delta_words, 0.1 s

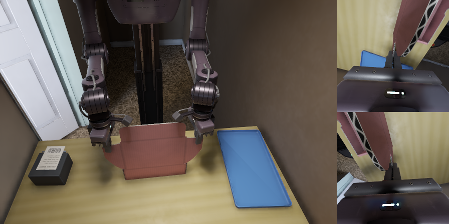R -205 621 464, 1 100 -5, -6 -5 -100, 2. L 113 621 503, 1 100 -5, -30 5 95, 2. Base. Camera 824, 1 69 72, 100 -1 0

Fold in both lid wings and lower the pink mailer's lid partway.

R down 1 away 13 tipnear 2 cw 9 tipright 1 close 2 L left 4 down 2 away 14 tipnear 3 ccw 9 close 2 B500500500
